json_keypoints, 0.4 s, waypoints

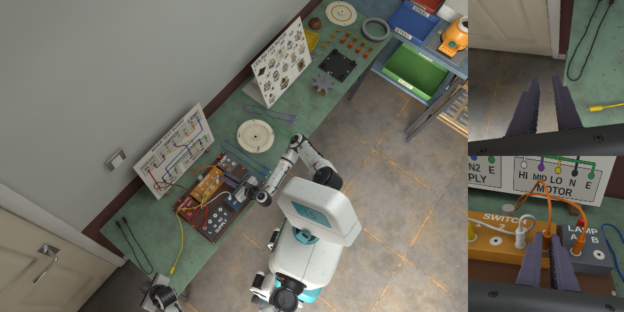R 475 -211 60, 87 -23 -44, -26 -97 0, 11. L 552 398 194, 50 1 -86, 0 -100 0, 20. Base. Camera 245 379 1825, 12 -37 -92, -91 -41 5
{"right": {"points": [371.2, -183.3, 112.9, 479.4, -196.3, 60.2, 471.2, -226.7, 60.2]}, "left": {"points": [492.0, 397.3, 297.3, 552.3, 377.9, 193.5, 552.2, 418.3, 193.6]}, "base": [0.0, 0.0, 0.000]}

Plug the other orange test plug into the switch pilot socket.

{"right": {"points": [369.7, -182.9, 113.0, 480.2, -188.8, 61.1, 468.1, -233.6, 61.1]}, "left": {"points": [491.5, 397.4, 297.4, 551.9, 378.0, 193.6, 551.7, 418.4, 193.7]}}
